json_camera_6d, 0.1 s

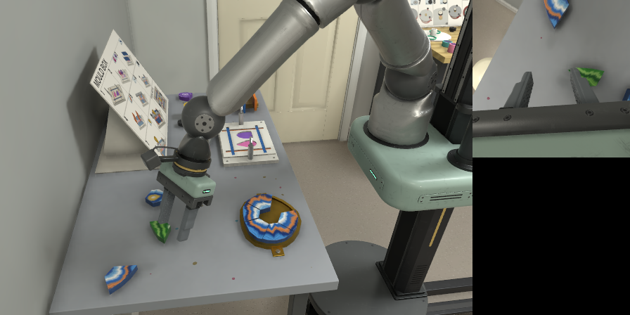R -121 132 764, -29 90 32, -69 -43 59, 52. Camera 612, 0 -82 -57
{"arm": {"position": [-0.121, 0.132, 0.764], "rotation": [-0.670, 0.051, -0.741, -0.685, -0.426, 0.591], "gripper": 0.052}}

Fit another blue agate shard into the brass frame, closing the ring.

{"arm": {"position": [-0.173, 0.155, 0.736], "rotation": [-0.595, 0.068, -0.801, -0.757, -0.381, 0.531], "gripper": 0.052}}
